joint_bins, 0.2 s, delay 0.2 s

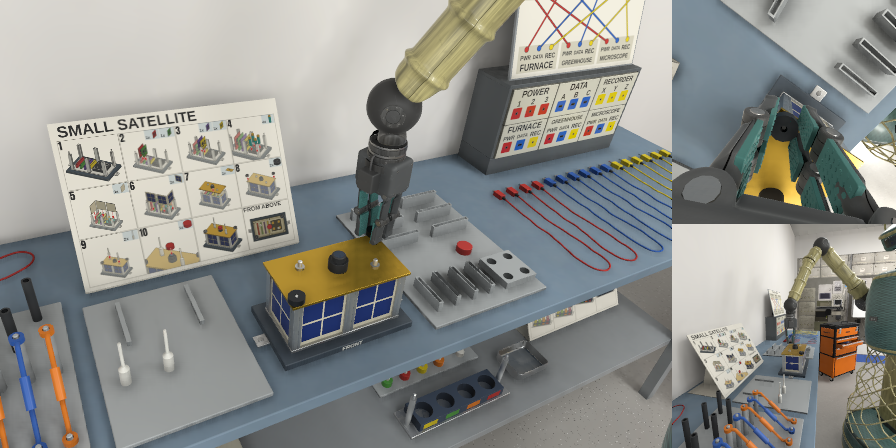R joints 139 6 12 111 -25 -31 126, 692 -159 946, 0 0 -100, -99 15 0, 23. Torso joints 656. Camera 333 580 1518, 42 -70 -57, -82 -56 9

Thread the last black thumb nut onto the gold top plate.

128 128 128 127 128 127 128 2 128
